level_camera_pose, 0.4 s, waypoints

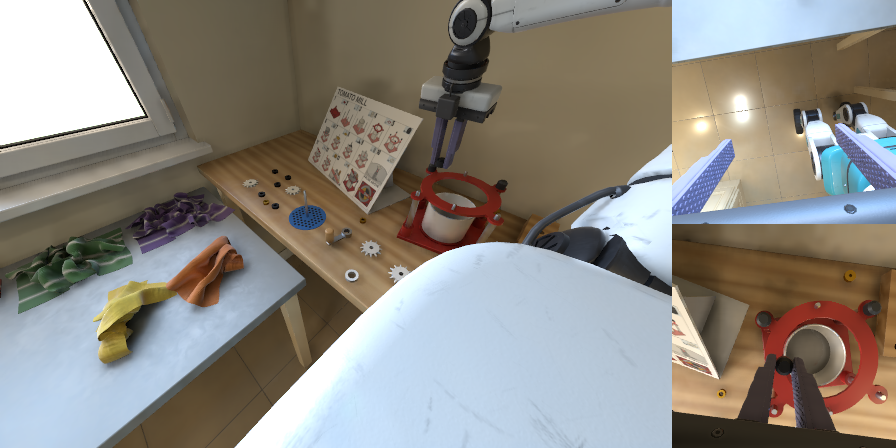R 253 255 500, 16 98 15, 70 0 -71, 21. L -323 156 -146, 0 100 0, 70 0 72, 128. Base. Head -46 43. Camera 464, 0 68 73, 100 0 0
R563564375516598515570500429021 L419539214500600500570500572128 B500500500 E500500

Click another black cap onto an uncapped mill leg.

R551567364515598514570500428000
